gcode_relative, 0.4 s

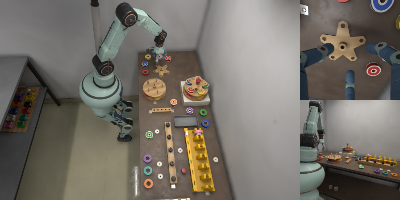R 373 201 118, -1 -1 -100, 30 95 -2, 62, tips 0 -39 146, 34 19 147, -33 20 147. Base. Camera 242 -947 1290, 3 54 -84, 100 -5 0

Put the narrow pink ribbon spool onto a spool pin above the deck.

G91 G1 X16.2 Y86.7 Z-15.7 A0.0 B0.1 C0.5 S61.9
